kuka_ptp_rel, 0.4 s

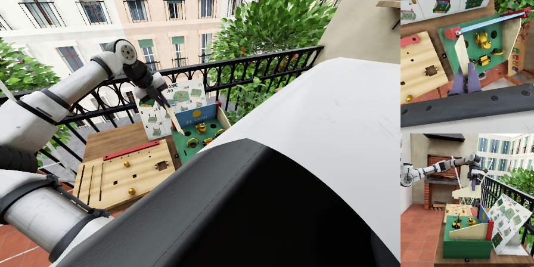R joints -28 105 76 97 58 83 -52, 664 -278 310, -15 -39 -91, -33 -85 41, 5. Torso joints 606. Base. Camera 227 -56 638, 49 -47 -73, -69 -72 0

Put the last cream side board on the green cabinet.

PTP_REL {A1 0.39, A2 -0.52, A3 0.49, A4 0.33, A5 0.31, A6 -0.70, A7 -0.29}
GRIP(0.1)
